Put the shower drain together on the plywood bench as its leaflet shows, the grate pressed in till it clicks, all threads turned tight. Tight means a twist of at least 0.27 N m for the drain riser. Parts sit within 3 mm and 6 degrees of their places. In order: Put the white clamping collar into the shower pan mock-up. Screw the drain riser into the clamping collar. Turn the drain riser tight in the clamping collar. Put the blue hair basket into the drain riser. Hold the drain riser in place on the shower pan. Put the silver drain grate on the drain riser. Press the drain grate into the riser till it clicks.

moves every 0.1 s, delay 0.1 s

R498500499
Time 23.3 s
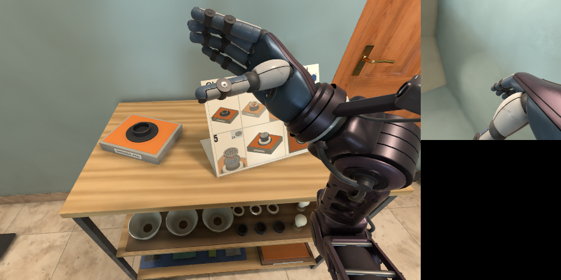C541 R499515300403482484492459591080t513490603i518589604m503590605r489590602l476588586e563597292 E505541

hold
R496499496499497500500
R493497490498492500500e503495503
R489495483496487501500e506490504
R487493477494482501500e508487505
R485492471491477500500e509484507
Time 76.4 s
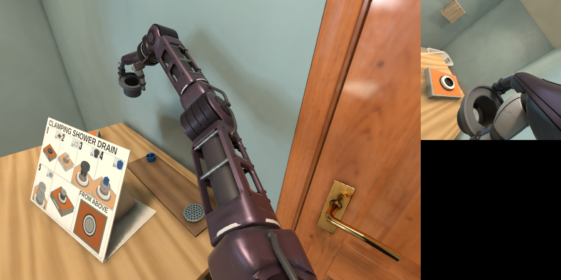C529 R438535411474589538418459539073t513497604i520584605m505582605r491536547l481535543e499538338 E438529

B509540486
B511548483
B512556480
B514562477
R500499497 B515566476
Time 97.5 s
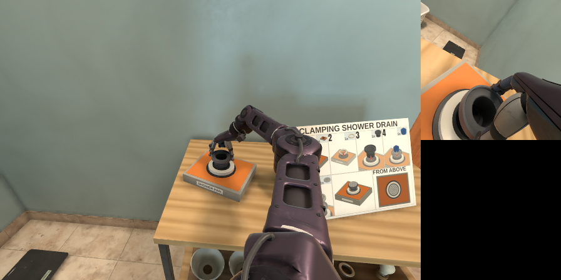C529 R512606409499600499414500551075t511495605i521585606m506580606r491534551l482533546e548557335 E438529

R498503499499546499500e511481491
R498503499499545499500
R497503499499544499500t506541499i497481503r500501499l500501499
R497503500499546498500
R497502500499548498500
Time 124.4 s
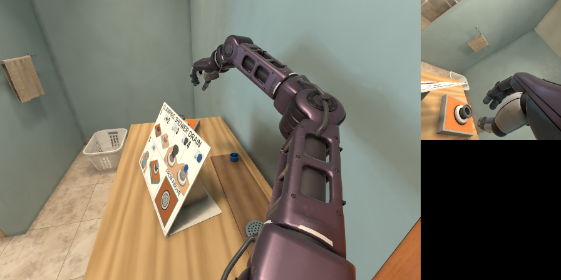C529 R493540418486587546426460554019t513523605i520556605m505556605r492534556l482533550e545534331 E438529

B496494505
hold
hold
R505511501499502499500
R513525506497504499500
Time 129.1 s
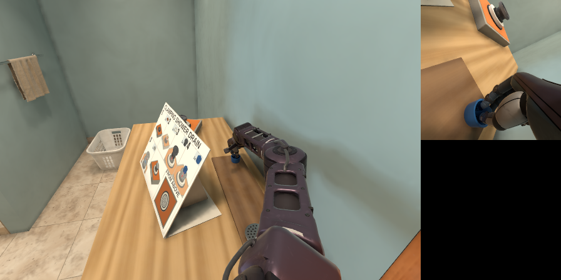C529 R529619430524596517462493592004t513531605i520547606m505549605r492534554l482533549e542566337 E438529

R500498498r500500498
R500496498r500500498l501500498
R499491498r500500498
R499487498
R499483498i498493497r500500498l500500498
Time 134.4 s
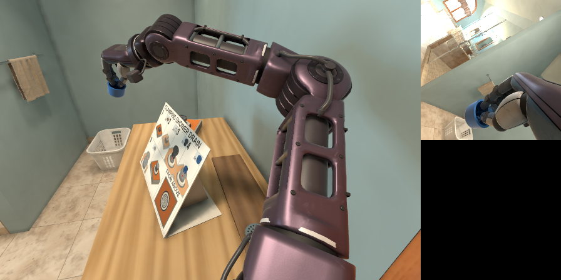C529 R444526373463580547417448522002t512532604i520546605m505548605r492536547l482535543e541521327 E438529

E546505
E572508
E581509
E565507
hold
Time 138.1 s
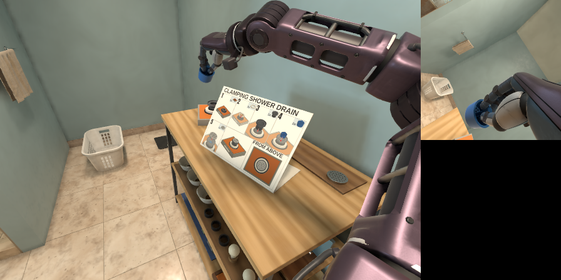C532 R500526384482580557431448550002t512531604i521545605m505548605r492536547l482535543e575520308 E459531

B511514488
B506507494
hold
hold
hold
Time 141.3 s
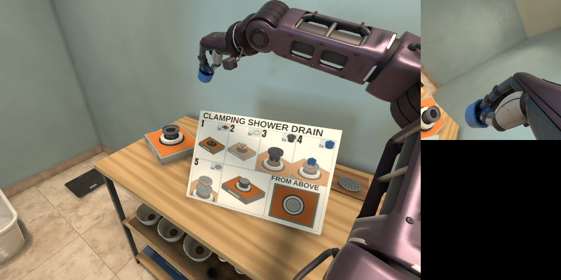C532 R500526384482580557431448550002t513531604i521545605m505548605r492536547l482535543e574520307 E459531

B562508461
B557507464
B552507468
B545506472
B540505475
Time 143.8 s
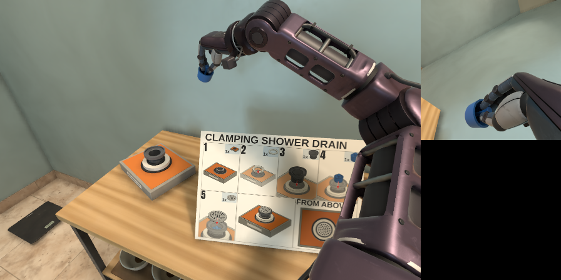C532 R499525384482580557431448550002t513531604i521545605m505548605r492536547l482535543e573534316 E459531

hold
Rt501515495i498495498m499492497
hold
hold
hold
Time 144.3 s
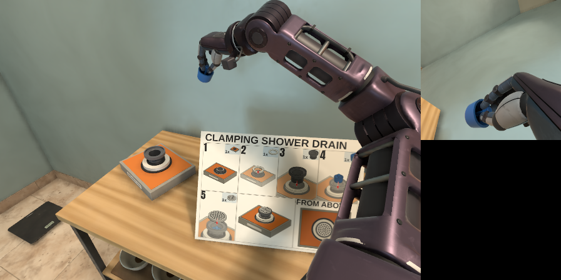C532 R499526384482580557431448550002t513532604i520545605m505548605r492536547l482535543e573535316 E459531

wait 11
Rt500514494i498493497m500491495
hold
hold
hold
hold
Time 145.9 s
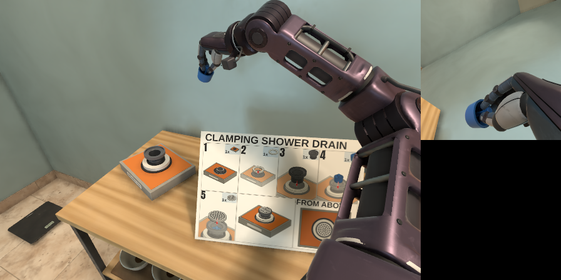C532 R499526384482580557431448550002t512531604i520545605m504547605r492536547l482535543e573535316 E459531

hold
hold
Ri498495498m500492496
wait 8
R500500499
R502500500500501500500
R506500501
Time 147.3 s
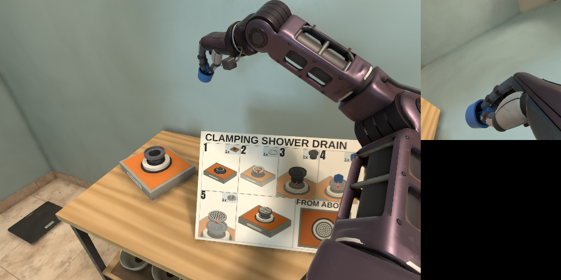C532 R500526384482580557431448550002t512531604i520545605m504548605r492536547l482535543e573535316 E459531

R509500502500502501500
R511501503500503501500e506503496
R514502504500503502500e508502494
R516503504499503502500t499515495e509503494
R518505505499504502500e509506495
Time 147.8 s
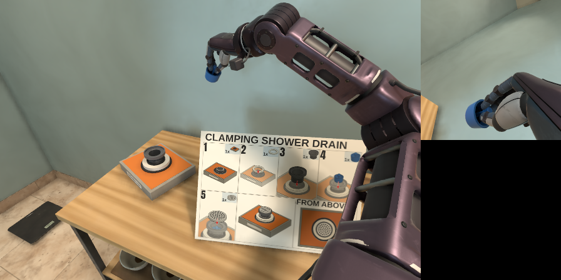C532 R505526386483580558434447553002t512531604i520545605m504548605r492536547l482535543e575536315 E459531

R519507506499505502500e510505493
R520508507499505502500e510507493
R520510506499504502500e510509494
R519513506499504502500e510512494
R517515507500503503500e510512494
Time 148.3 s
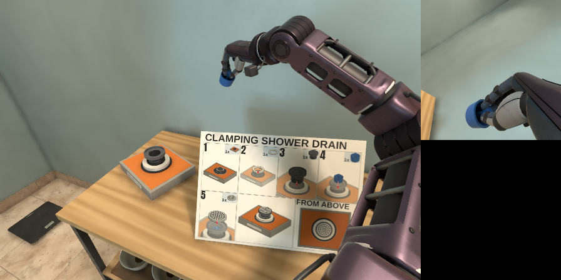C532 R515531389484580557440446559002t511532604i519545605m504548605r492536547l482535543e580539312 E459531

R514517507499503503500e509514495
R510520507499502504500e507514497
R505523507499501504500e503524503
R500521506499500503500e500527506
R494518505499499503500e497521508
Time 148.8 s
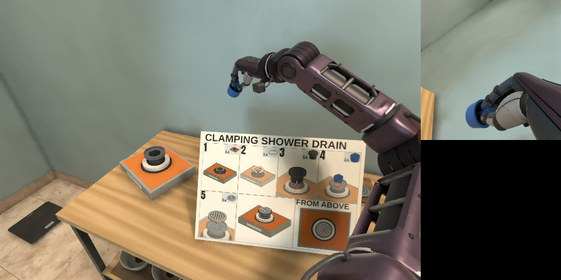C532 R521541393480580557446442561002t511532604i519545605m504548605r492536547l482535543e584547310 E459531

R490516503499498503500e498514505
R485515502499497503500
R482514502499496503500
R478512502499496504500e493509508
R475510501499495504500
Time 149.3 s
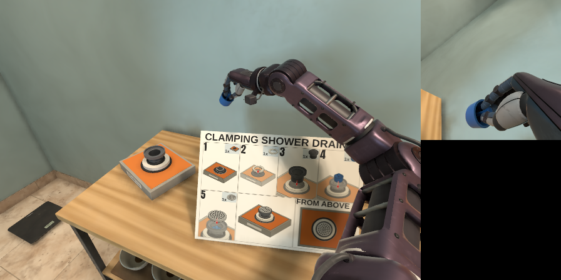C532 R515548395473579554446441560002t511532604i519545605m504548605r492536547l482535543e581555314 E459531

R473507499499495504500
R472504498499494503500
R473501498499494503500
R473499497499495503500e489500509
R475498496499496503500
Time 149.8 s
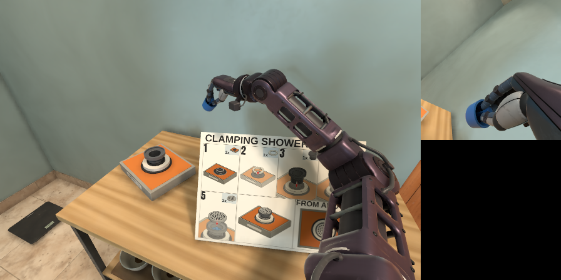C532 R501552395463579550444439556002t511532604i519545605m504548605r492536547l482535543e573565320 E459531

R479495495499496503500t501515494e497488504
R480495495499496503500
R483493496499497503500
R484495496499497502500
R487494497499497502500
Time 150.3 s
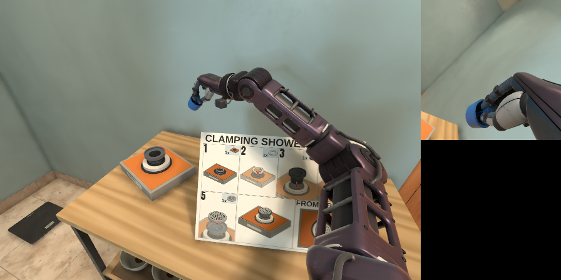C532 R491550393457578545444437554002t511532604i519545605m504548605r492536547l482535543e569562323 E459531

R490494497
R493494497500499502500
R494496497500499501500
R496497498
R497498498
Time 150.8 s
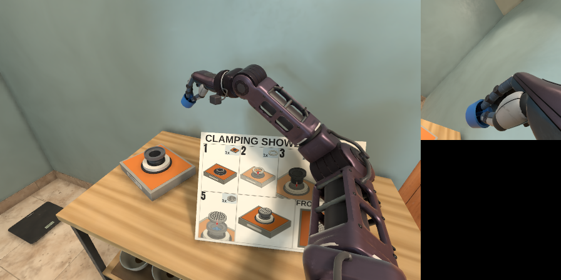C532 R487548392453577544444436553002t511532604i519545605m504548605r492536547l482535543e566563325 E459531

R498498498500500501500
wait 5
R500499499
hold
hold
R498500499499500499500
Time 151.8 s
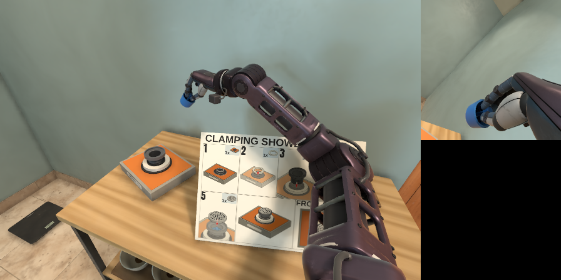C532 R487547392453577543444436553002t511532604i519545605m504548605r492536547l482535543e565563326 E459531

R489506503497502496500
R477513509494503493500
R464518517491505489500
R457519521490505487500
R453521520490506486500
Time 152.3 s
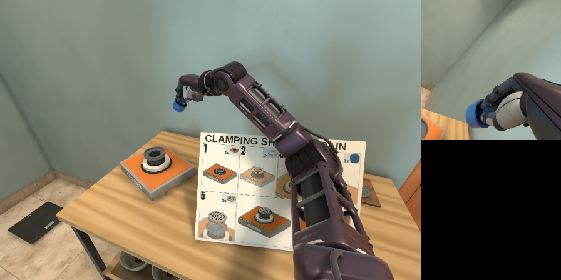C532 R477553397464585537441448561002t511532604i519545605m504548605r492536547l482535543e554564330 E459531

R454525518490507486500
R458530514490509486500
R462534510491510486500
R467539505492512487500
R471543500492513488500
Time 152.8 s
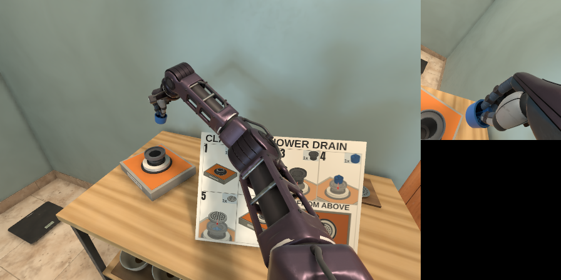C532 R457568404489597523441475576002t511532604i519545605m504548605r492536547l482535543e524560335 E459531

R477546496493513488500
R481547493494513489500
R486543493496511491500
R492535493498508493500
R496520495499505496500
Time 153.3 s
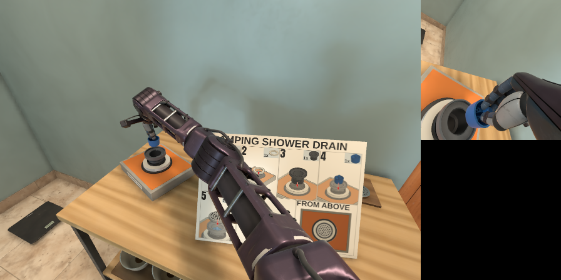C532 R448591402510599513455493589002t511532604i519545605m504548605r492536547l482535543e504562332 E459531

R499507497
hold
hold
hold
R500510497501500499500
R500521496502500499500
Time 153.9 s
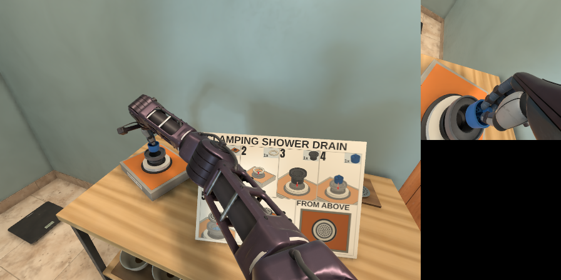C532 R448594402513598512458495590002t511532604i519545605m504548605r492536547l482535543e502564331 E459531

R501528497502500499500t502515494i499495498e507515501
R501526498
R500516498
R499506498
hold
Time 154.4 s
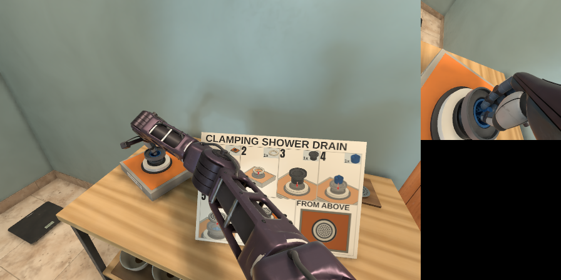C532 R448605401515598514458494590002t512532604i520546605m504548605r492536547l482535543e504570331 E459531

hold
hold
R500501498
R500503498
R500505499
R500505499
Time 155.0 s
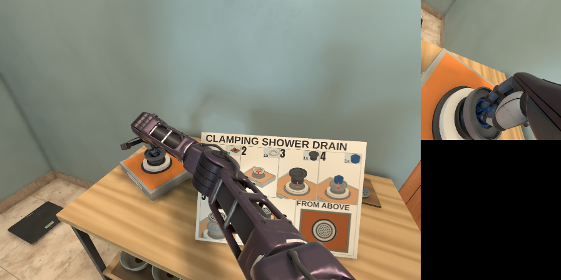C532 R448606401514598514457494590002t512532604i520546605m504548605r492536547l482535543e504570331 E459531

R500505498
R500505498
R500505499
R500504499
R500498499
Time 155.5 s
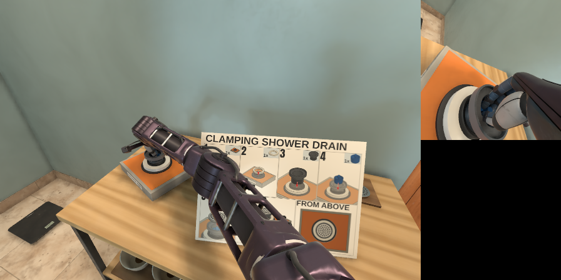C532 R448609401514598514457493590002t512532604i520546605m504548605r492536547l482535543e503572331 E459531

hold
hold
hold
hold
Rt500514494
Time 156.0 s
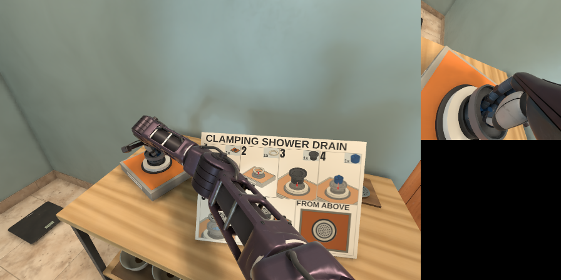C532 R448609401514598514457494590002t513532604i520546605m504548605r492536547l482535543e504571331 E459531

Rt500507498i499497499m500495498
Rt501500500i500500501m500499500
Rt500498500i500502500m500502500
Rt500496500i500504500m500504500
Rt500497500
R500500498
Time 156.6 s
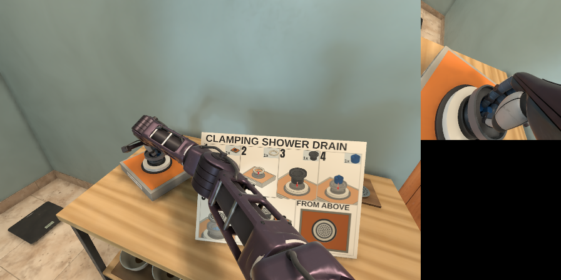C532 R448608401514598514458494590005t513531604i520549606m504549604r492536547l482535543e504571331 E459531

Rt500496501i500502500m500504501
Rt500495501m500504501
Rm500505501
Rt499494501i500502500
R500498499t499493501m500506501
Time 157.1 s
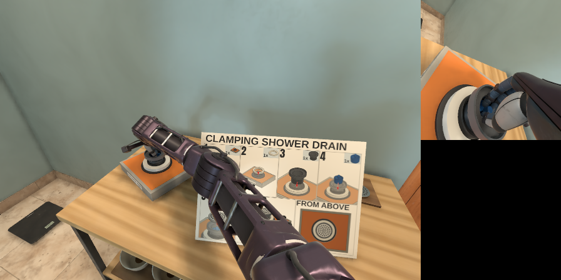C532 R448608401514598514458494590006t513531604i520550605m504550604r492536547l482535543e504571331 E459531

R500492499t499492501
R500486499t499492501
R500479498t500494501i500499500m500499501
R500475498t500498500i500501500m500496500r500500501l500500501
R500474498t501502500i500501500r500500503l500499503
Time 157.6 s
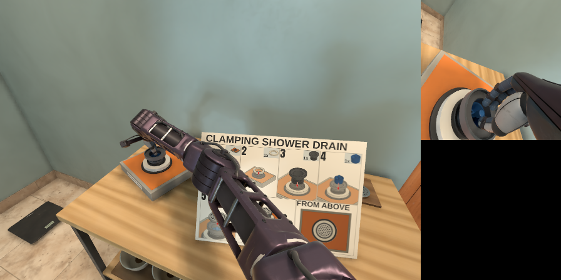C532 R448603401514598514458494590017t512523605i520551605m504554606r492536547l482535543e504569331 E459531

R500480498t501503500i500501500m501498500r500499503
R500488498m501500500r500498505l501498504
R500496499r500499504l500500503
Rr500499504
Rr500500502l500500501
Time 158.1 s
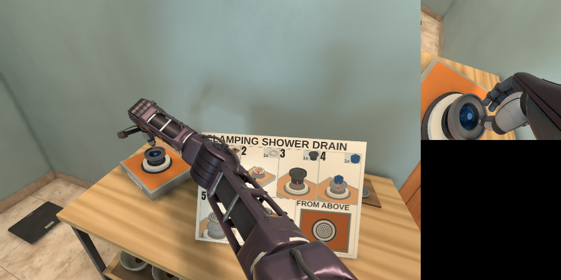C532 R448596401514598514457494590013t513526605i520553605m505552605r492534553l482534548e503565331 E459531

R500497499t500494500i500506500m500506500r500500502l500500501
R504485501502500500500t500482500i500517500m500518500
R510472505503499501500t500472500i500528500m500529500l500500501
R521461510505499502500t500472499i500525500m500528500l501499501
R531458514507498503500t500482499
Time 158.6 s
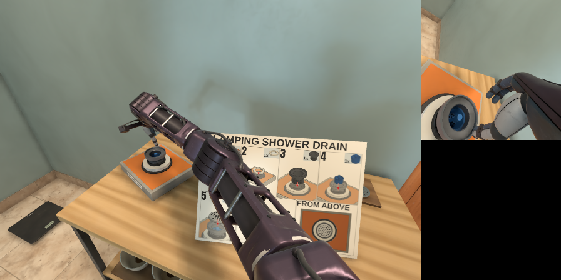C532 R451589403513598516457491590057t513505605i520575606m505575606r492534555l482534549e505564332 E459531

R539459514509498504500i500507499m500507499
R544462511509497504500
R548466508508497504500e551495505
R549469505507497504500
R551471502506497504500
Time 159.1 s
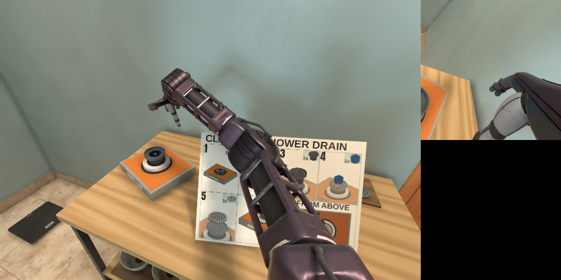C532 R471571410506595530454476585080t513492604i520586605m505587605r492534556l482533550e524560335 E459531

R553473499506497504500
R555476496506498503500
R556478495505498503500
R556480493504498503500
R556482492503498503500
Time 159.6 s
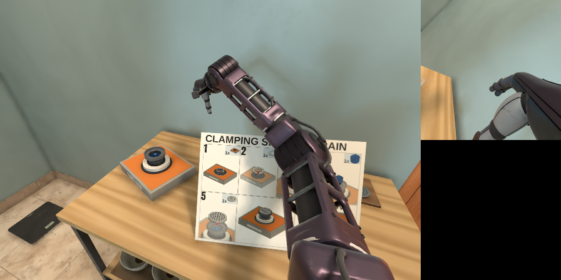C532 R498558410499592540452464580080t513492604i520586605m505587605r492534556l482533550e548559333 E459531

R556484490503498502500
R556486489502498501500
R557488487501498501500
R557490486501499501500
R557492485500499501500
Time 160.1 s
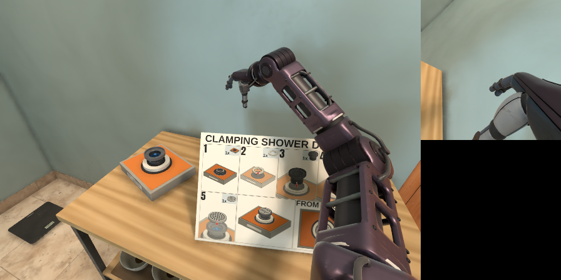C532 R526551405495590544451460577080t513492604i520586605m505587605r492534556l482533550e570558323 E459531

R557493485
R557496484
R556498484499500500500
R556500483498500499500e523494472
R555502483497501499500e518497475
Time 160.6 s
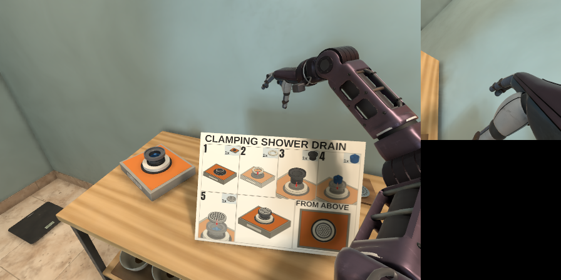C532 R554549397494590544451459577080t513492604i520586605m505587605r492534556l482533550e586553308 E459531

R555506483496501499500e515498478
R554508482496502498500e513499481
R553511482496502497500e511500482
R553513482495502497500e509498484
R552517482494502496500e507498487
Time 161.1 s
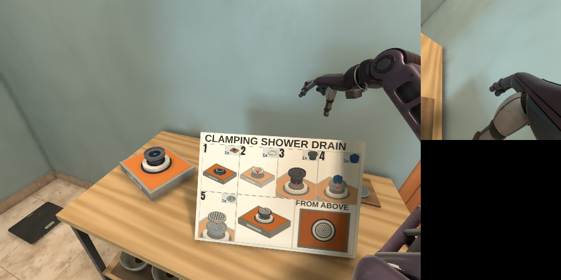C532 R582553389497592538451465580080t513492604i520586605m505587605r492534556l482533550e594551296 E459531

R551520482493503496500e505500490
R549524483493504495500
R546528484493504495500
R543532485493505494500
R541536486493505493500
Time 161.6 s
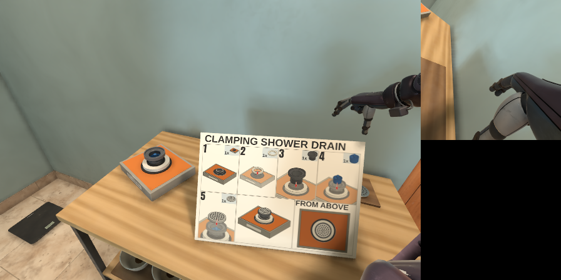C532 R607565380505596528454478586080t513492604i520586605m505587605r492534556l482533550e597552291 E459531

R537541488492505493500
R533544490492505493500
R527548492493505493500
R522551493494505493500
R517554494495504494500
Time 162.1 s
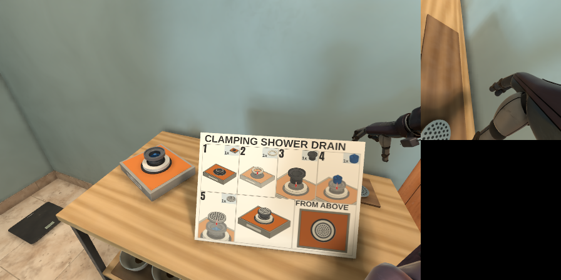C532 R625587374518597515460494591080t513492604i520586605m505587605r492534556l482533550e598555290 E459531

R512553496497503495500
R506547498498502497500
R502537499
R499521500
hold
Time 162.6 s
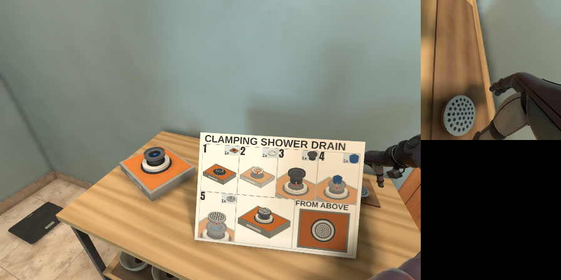C532 R631611373524597510463500593080t513492604i520586605m505587605r492534556l482533550e597563290 E459531

hold
hold
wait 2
R497499500
hold
hold
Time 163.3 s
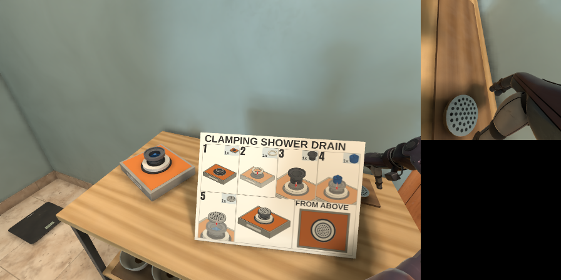C532 R630611373524597510463500593080t513492604i520586605m505587605r492534556l482533550e597564291 E459531

hold
R498508499
R498517500
R498522500
R498522500
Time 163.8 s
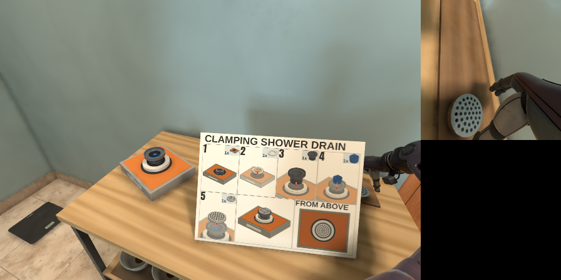C532 R630616373524597510463500593080t513492604i520586605m505587605r492534556l482533550e597565291 E459531

R498522499
R498520499
R498513499
hold
hold
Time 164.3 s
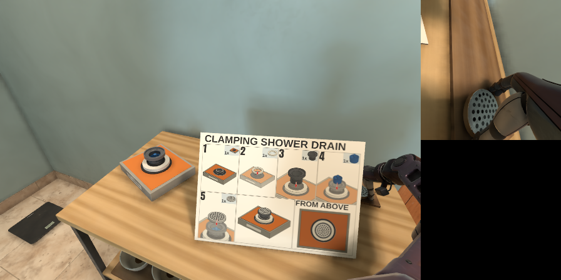C532 R630625373524597510463500593080t513492604i520586605m505587605r492534556l482533550e595570293 E459531

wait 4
R498499498
hold
hold
hold
Rt500507500i500494500m500493500
Rt500513500i500487500m500487500
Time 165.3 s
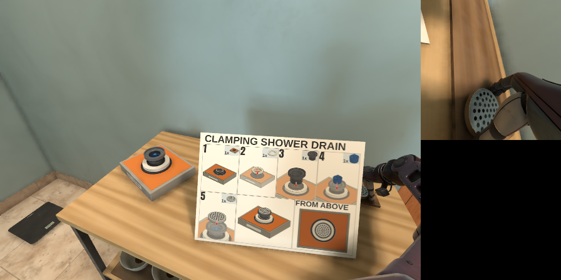C532 R630625373524597510463500593080t513492604i520586605m505587605r492534556l482533550e595570293 E459531

Rt500512500i500488500m500487500
Rt500503500i500501500m500500501
Rt500507501i500500501m500501500r500500499
Rt500514501i499495501m500496500r500500497l500500498
Rt500517501i499490501m500491499
